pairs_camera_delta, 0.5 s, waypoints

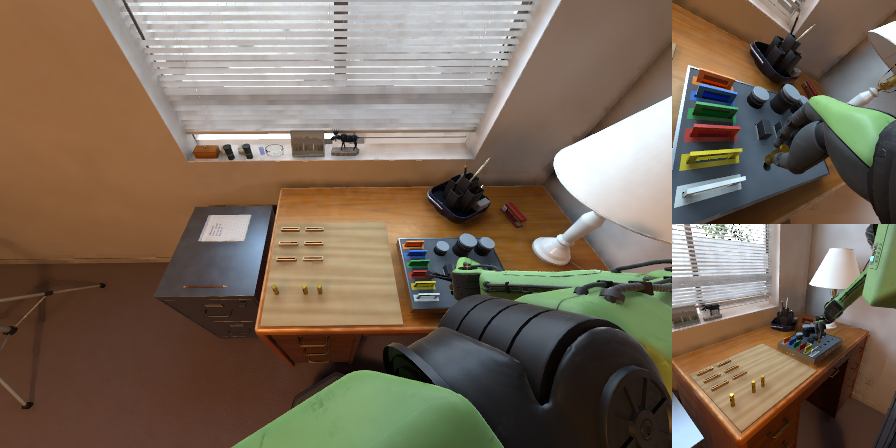R 365 174 731, 12 60 79, 58 -69 43, 7, tips 15 35 124, 24 56 125, 6 58 125, -10 44 56. Base. Head -28 52. Camera 812, 0 -62 -79

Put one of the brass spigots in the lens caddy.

position x=+23 y=+19 z=+18 rotation rx=+0.3 ry=-0.8 rz=+5.2 grip=-7 thumb thumb_x=+2 thumb_y=+13 thumb_z=-4 index index_x=-2 index_y=-7 index_z=-2 middle middle_x=+0 middle_y=-7 middle_z=-3 ring ring_x=+0 ring_y=+0 ring_z=+0 | base forward=+0 left=+0 turn_left=+0.0 | head pan=+0.1 tilt=+0.0
